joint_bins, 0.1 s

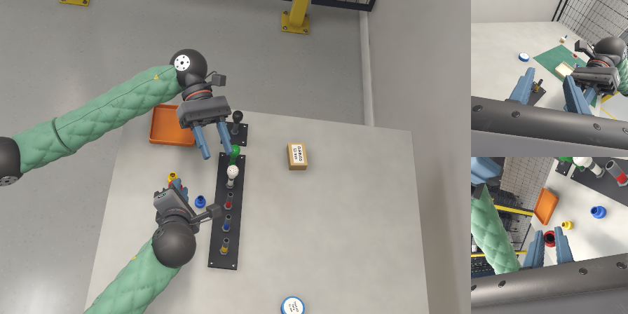R joints 53 -4 -40 71 -111 66 12, 900 315 149, 8 87 -49, 56 -45 -70, 17. L joints 48 20 7 69 -94 94 -50, 982 366 225, 29 -93 -24, -92 -34 21, 46. Torso joints 695. Camera 858 -326 1350, 12 51 -85, 99 -7 10

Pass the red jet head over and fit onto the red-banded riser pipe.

126 127 133 128 132 126 136 0 124 123 135 135 131 122 135 106 130
